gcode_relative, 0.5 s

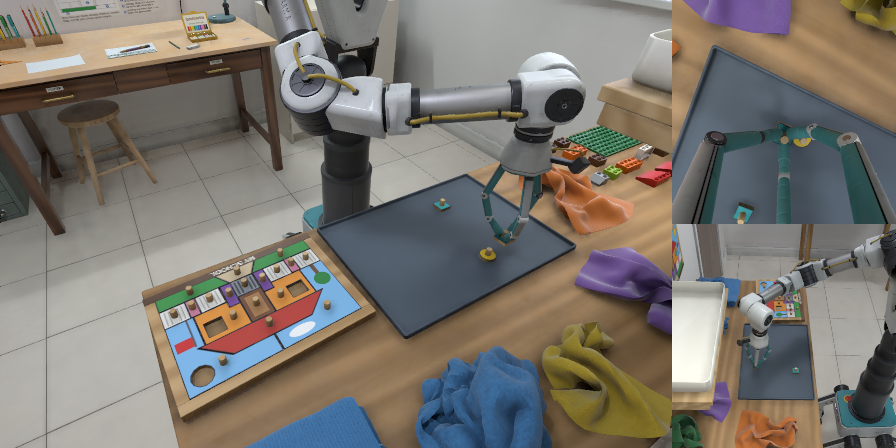R 579 7 776, 7 0 -100, -10 -99 -1, 6, tips 0 -9 198, 8 5 198, -9 6 199. Base. Camera 912 -582 1288, -66 39 -64, 52 86 -1

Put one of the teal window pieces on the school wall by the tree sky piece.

G91 G1 X-28.7 Y-100.0 Z4.7 A0.0 B0.5 C1.0 S0.0
